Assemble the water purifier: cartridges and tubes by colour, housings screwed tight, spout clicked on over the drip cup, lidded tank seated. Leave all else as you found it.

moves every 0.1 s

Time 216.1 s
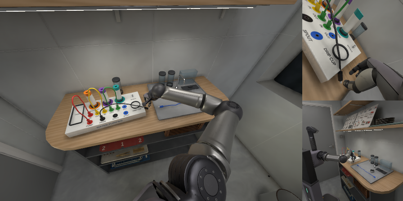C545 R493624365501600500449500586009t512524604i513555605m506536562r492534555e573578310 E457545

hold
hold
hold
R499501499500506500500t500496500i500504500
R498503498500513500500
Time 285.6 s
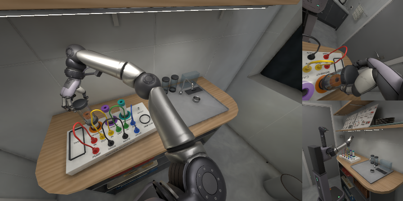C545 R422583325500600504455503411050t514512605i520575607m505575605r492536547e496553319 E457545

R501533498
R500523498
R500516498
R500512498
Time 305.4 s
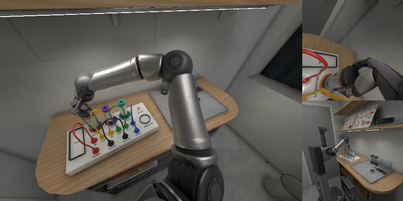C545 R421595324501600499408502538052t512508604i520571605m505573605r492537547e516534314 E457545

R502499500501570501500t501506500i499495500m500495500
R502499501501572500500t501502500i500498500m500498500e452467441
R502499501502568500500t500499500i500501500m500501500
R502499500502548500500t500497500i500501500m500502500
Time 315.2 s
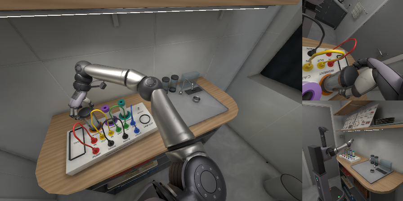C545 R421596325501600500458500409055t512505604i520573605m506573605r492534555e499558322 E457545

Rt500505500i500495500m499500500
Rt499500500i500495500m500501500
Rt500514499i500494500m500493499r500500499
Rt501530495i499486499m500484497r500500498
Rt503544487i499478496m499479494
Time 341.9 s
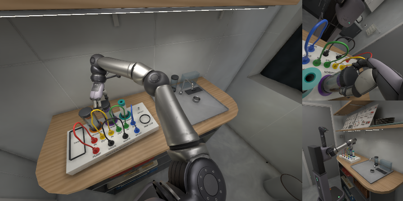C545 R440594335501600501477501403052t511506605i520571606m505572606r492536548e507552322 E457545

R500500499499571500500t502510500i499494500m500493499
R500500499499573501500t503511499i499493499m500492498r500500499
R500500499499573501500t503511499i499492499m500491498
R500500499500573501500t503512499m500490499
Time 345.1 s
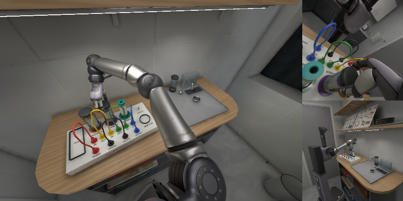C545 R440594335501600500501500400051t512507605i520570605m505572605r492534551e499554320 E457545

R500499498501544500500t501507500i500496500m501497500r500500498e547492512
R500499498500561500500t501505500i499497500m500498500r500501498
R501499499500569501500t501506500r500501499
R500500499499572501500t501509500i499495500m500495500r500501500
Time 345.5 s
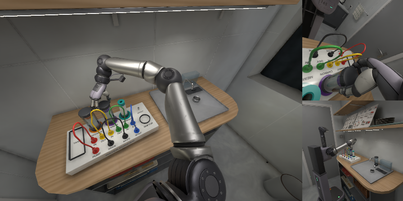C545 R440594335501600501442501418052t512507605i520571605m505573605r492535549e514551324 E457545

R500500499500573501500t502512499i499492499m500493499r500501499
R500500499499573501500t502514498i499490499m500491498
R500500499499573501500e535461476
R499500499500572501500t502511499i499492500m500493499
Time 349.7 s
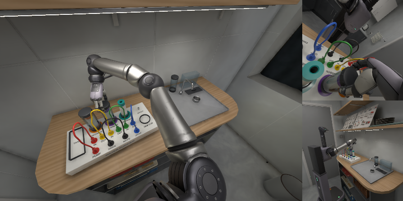C545 R440594335500600500501500400052t513506605i520571606m505572605r492536547e500554321 E457545

R499499498500553499500t500510500i499497500m500496500
R499499498500566500500t500511499i499496499m500495499r499500500
R499500498500571500500t500511499i499495500r500500499
R499500498499572501500m500494499r500501498
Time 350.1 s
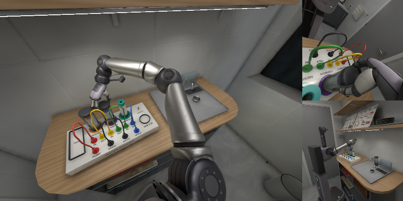C545 R440594335501600501442502419051t513508605i520571605m505572605r491536548e517551324 E457545

R499500498499572501500t500508500i499495500m500495500
R499500499499572501500t500506500i499496500m500496500
R499500499500572501500t500504500i499497500m500497500r500499501e525454471
R499500498500572500500t501504500r500499502
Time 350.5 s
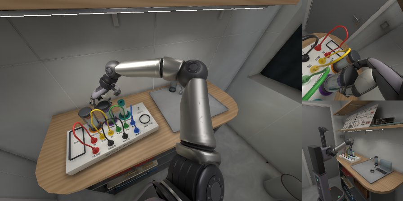C545 R440594335501600501401501485052t513508605i520571605m505573605r491536547e532541319 E457545

R499500499500572500500t500502500i500498500m500498500r500500501
R500500500499573501500t500501500i500499500m500499500r500501499
R502500501500560501500t501499500i500502500m500501500
R502499502501536501500t501497500i500503500m500502500
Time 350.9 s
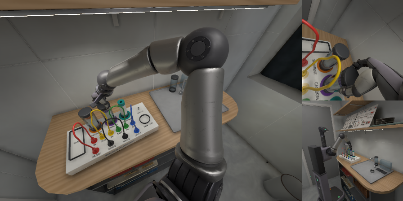C545 R439595334500600499418501558054t512507605i520572605m506575605r491536547e521518297 E457545

R502500502501503500500t501495500i500504500m500503500
R501500501500470500500t500494500i500505500m500504500r500499502
R500500500500446500500r500498505
R501499501501433500500i499502500m500501500r500498506
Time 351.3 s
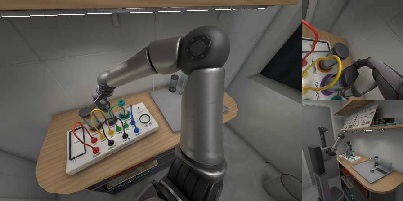C545 R439595334501600499411501545064t513501605i520578605m506579605r491535549e525522303 E457545

R502498503501429501500r500499505
R502497503501428501500r500499503
R501498501500428502500r500500502
R501498500500427502500
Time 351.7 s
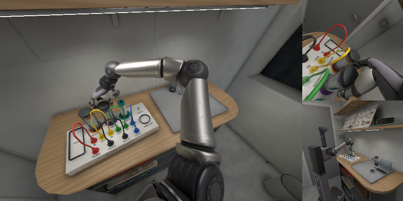C545 R440595335502600501405502470065t513501605i520578605m506579605r491534554e530544321 E457545

R500499499499427502500t500505500i500495500m500495500r500500501
R500499498500427501500
R499499498499439501500m500495500
Rt499500500i501500500m500499500
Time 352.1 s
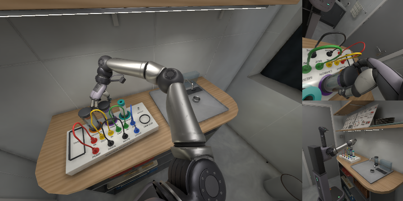C545 R440595335500600501454501411056t513505605i520574605m506574605r491534555e514552324 E457545

R500499498t500511500i500495500m500495500r500500499
Rt501527496i499487499m499487498r500500498
R501499498501499500500t503541489i498479497m499480495r500500497
Rt503537491i499483498m499482496
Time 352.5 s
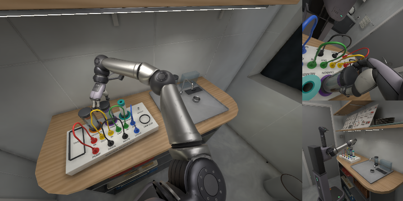C545 R440594335500600500468500405050t512509605i519571605m505572605r491534553e509553323 E457545

Rt502528494i499487499m500487497r500500498
Rt501519498i500492500m500491499r500500498
R500499498500504500500t501511499i500497500m501496499r500500498
R500500498500523500500t500507500i500498500m501497500r500500498e523498504
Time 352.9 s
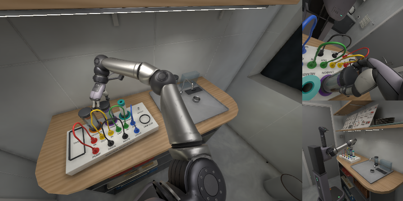C545 R440594335500600500466500406051t512507605i520571605m505572605r491534551e510553323 E457545

R500500498500545500500t500505500i500499500m500498500r500500498
R500499498500562500500t500504500i500501500m500499500r500501498
R500500498500570500500t501507500i499499500m500497500
R499500498499573500500t502511499i499496500m500494499r500501499e550474487
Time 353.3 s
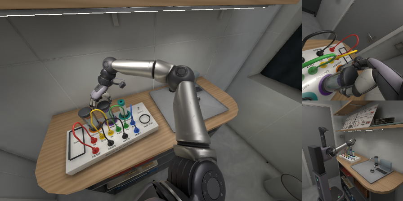C545 R440594335501600501416502445052t512508605i520572605m506573605r491535548e524549323 E457545

R499500498499574501500t502517498i499491500m499490499r500501499
R499500498499574501500t502517498
R498500498500573501500t501512499i499494500m500493499
R499501498500573500500t500504500i500498500m500498500
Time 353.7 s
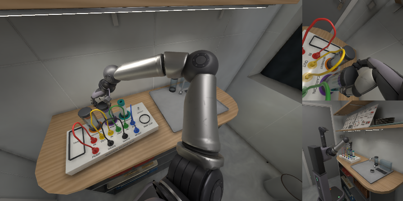C545 R439594334501600500403501523051t511508605i520571606m505573605r491536548e532534314 E457545

R500500500500570500500t501499500i500501500m501501500r500499501e444426415
R502499501500549501500t502498500i500503500m500502500
R502499502501522501500t502496500i500504500m500503500
R502500501500485500500t501495500i500504500m500503500
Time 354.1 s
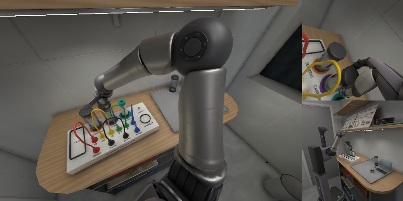C545 R440595335500600500425500566058t512506605i520575605m506577605r491535549e519516295 E457545

R501500501500456500500t500494500i500504500m500504500r500500503
R500500500500438500500i500502500m500502500r500499505
R501499502501431501500m499500500
R501498503501429501500m500499500r500500504
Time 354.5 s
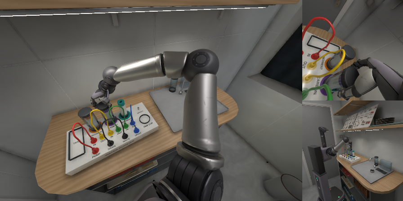C545 R439595334501600500400502509065t512501605i520578606m505579605r491534553e531533313 E457545

R501497502501428501500t501500500m500499500
R501498500500427502500
R500498499500426502500t500504500i500497500m500496500r500500501
R500499498499426502500t500505500i500496500m500495500
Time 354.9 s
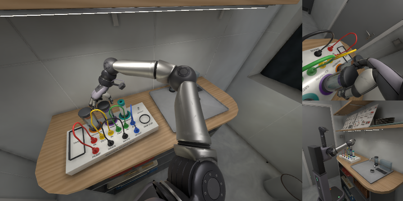C545 R440595335501600501424501435061t513502605i520576606m505577605r491534555e526549323 E457545

R499499498500430501500i500496500m500495500
R500499498499450501500t500504500i500496500m500496500
R500499498t500505500i500498500
R501499498500490500500t501519499i499492500m500492499r500500498
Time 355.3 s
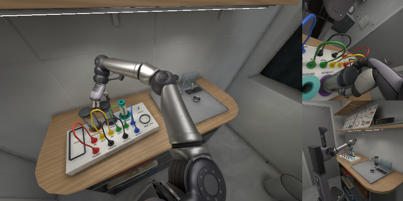C545 R440595335500600500467500405054t513506605i520572606m505572605r491534555e510553324 E457545

Rt502532494i499486499m500485497
Rt502534492i499485498m500483496r500500497
Rt501530494m500484497
Rt500522496i499490499m500488498r500500498
Rt500516498i499494500m500492499r500500498
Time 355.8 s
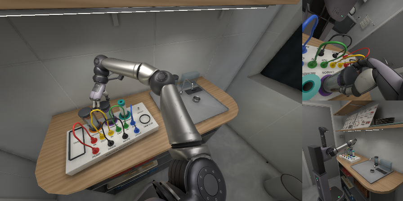C545 R440595335500600500469500405050t513508605i520570605m505571605r491534552e509553323 E457545

R500499498500513500500t499511499i499497500m500495500r500500498
R500499498500534500500t499508500i500499500m500496500r500500498e535495504
R500499498500555500500t500506500i500499500m500497500r500500498
R500499498500568500500t500505500m500497500r500501499
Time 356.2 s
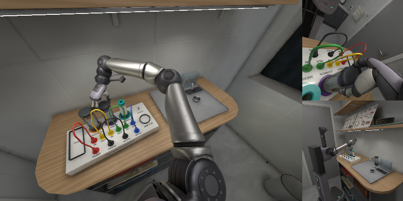C545 R440595335501600501444501417052t512507605i520571605m505572605r492534550e517552324 E457545

R500499499500572500500t501506500
R499500499500574501500t501510499i499496500m500494499e545469484
R499500499500573501500t502512499i499495500m500492499r500501499
R499500498500572501500t502512499i499494500r500501498
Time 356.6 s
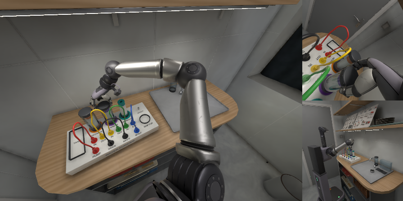C545 R440595335501600501401502483052t512508604i520571605m505572605r491535549e532543320 E457545

R499500498499571501500t501506500i499497500m500496500r500500499
R500500499499572500500t500501500i500499500m500499500r500499501
R501500500500562501500t500498500i500502500m500502500e447436423
R502499501t501497500i500503500m500503500
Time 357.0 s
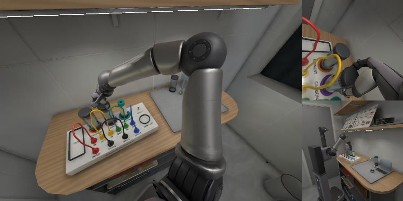C545 R439595334501600499417501556054t512507604i520572605m505574605r492535549e523520300 E457545

R502499502501507500500t501496500i500504500m500503500
R502500501500472500500t500494500i500505500m500504500r500500501
R501500501500447500500t500496500r500499504
R501500501500434500500m500501500r500499505
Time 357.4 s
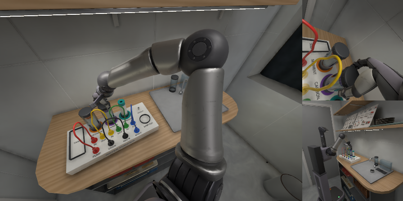C545 R439595334501600500411501546064t512502604i520578605m505579605r492534551e527524305 E457545

R501498502501430501500
R502497502501428501500r500500503
R501498501500427502500
R501498500500426502500
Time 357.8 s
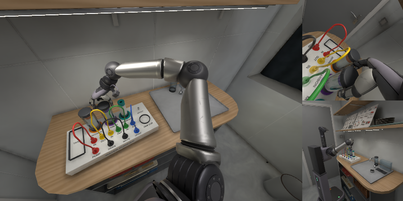C545 R440595335502600501404502471065t512501604i520578605m505579605r492534555e531545322 E457545

R500499499500426502500t501505500i499495500m500495500
R499499498500426502500
R499499497500437501500t500505500m500495500
R500499498499459500500t500503500i500499500m500499500
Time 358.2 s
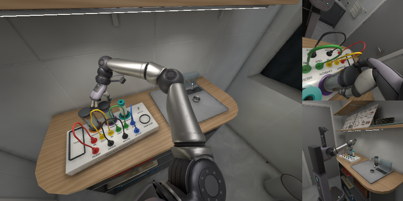C545 R440595335500600501453501412056t513505604i520574605m505574605r492534555e514553324 E457545

Rt501516499i500493500m500493499r500500499
R501499499500494500500t501530495i499486499m500486497r500500497
R500499498t502535492i499483498m500484496
Rt501525496i499489499m500489498
